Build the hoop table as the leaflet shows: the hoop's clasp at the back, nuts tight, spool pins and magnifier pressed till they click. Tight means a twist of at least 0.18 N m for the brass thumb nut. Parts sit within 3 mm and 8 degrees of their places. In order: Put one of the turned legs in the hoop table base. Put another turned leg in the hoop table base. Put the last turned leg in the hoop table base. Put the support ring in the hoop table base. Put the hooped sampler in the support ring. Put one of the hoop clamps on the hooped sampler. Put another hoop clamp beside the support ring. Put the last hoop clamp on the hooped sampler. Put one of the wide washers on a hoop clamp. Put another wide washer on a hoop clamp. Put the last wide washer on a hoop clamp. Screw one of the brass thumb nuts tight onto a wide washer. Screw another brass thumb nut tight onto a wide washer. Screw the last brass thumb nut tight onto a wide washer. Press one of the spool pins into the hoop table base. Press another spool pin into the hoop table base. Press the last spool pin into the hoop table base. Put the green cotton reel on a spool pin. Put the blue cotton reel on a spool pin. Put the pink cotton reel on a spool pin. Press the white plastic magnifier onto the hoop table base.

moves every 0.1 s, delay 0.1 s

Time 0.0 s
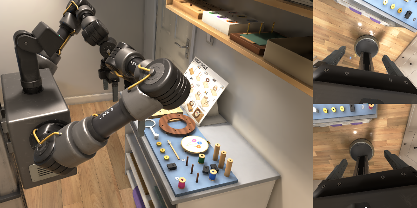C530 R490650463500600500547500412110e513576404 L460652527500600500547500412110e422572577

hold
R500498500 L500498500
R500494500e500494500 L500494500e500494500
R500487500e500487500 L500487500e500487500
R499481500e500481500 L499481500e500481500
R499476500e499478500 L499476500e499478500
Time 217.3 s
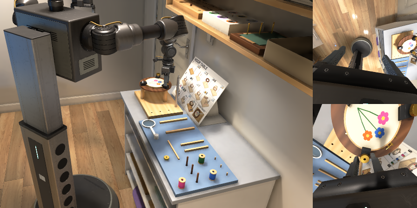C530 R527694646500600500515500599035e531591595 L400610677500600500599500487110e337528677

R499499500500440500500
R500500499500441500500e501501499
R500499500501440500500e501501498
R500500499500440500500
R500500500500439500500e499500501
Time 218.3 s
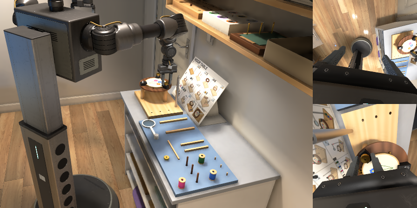C530 R527694646500600500410500455035e531590595 L400610677500600500599500487110e337528677

R500500500500440500500e500500500
R500500500500440500500
R500500500500453500500
R500499500500476500500
hold
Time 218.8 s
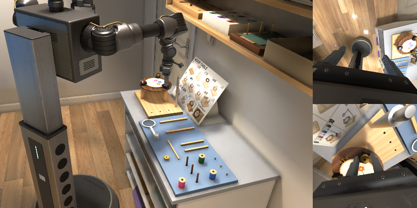C530 R527694646500600500491500400035e531588596 L400610677500600500599500487110e337529677

hold
R500500500
R500500500500500500465
hold
hold
hold
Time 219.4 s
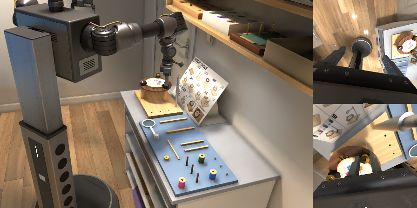C530 R527694646500600500497500400026e530588596 L400610677500600500599500487110e337529677

R500500500500504500500
R500500500500523500500
R500500500500544500500
R500500500500554500500
R500500500500556500500
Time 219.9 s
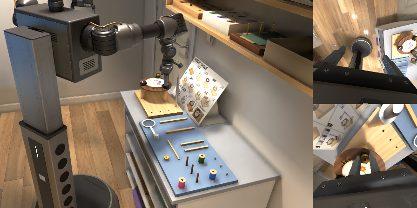C530 R527694646500600500466500406025e531590595 L400610677500600500599500487110e337529677

R500500500500557500500
R500500500500556500500
R500500500500556500500
R500500501500556500500
R500500501500557500500
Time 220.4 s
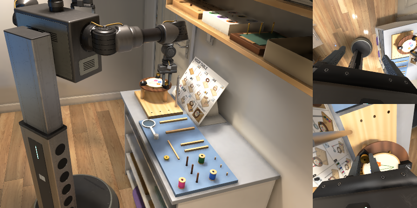C530 R527694646500600500402500480025e533597592 L400610677500600500599500487110e337529677

R500500501500557500500
R501500501500556500500e500503499
R501500501500556500500
R501500500500556500500e500497501
R501500500500557500500
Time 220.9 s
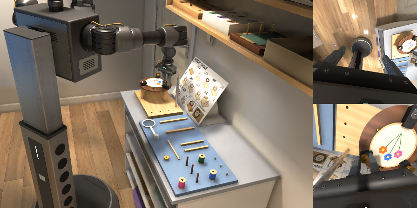C530 R527694646500600500432500573025e534601591 L399610677500600500599500487110e337528677

R501500500500557500500e500497501
R501500500500557500500
R501500500500556500500e500498501
R501500500500556500500
R501500500500557499500e500498500
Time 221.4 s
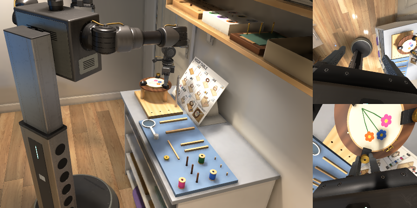C530 R527694646499600500528500596025e534601591 L399610677500600500599500487110e337528677

R501500499500557499500
R501500499500556500500e501499500
R501500499500557500500
R501500499500556500500e500498501
R501500499500557500500e499495502
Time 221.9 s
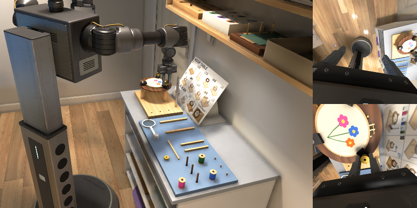C530 R527694646500600500597500526025e534602591 L399610677500600500599500487110e337529676

R501500499500557500500e499495503
R500500499500553500500
R500500499500534500500
hold
R500500499500502500500
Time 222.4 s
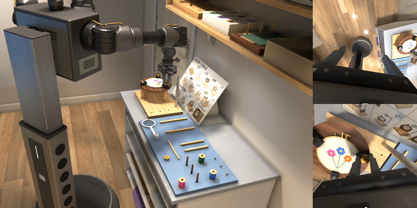C530 R527694646500600500580500440025e534602591 L400610677500600500599500487110e337528677

hold
hold
R500500499500499500510
hold
hold
